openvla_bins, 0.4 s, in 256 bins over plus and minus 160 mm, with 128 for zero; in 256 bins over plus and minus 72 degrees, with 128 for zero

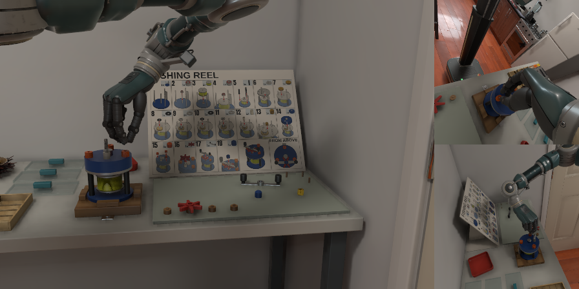R -190 -16 863, -7 98 21, -71 10 -70, 3, tips 15 38 124, 24 56 125, 6 56 125, -10 40 66, -21 39 59. Base. Camera 361, 1 -97 -26

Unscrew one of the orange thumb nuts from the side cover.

126 134 128 121 209 146 7 128 128 128 128 128 128 128 128 128 128 128 128 128 128 128 128 128 128
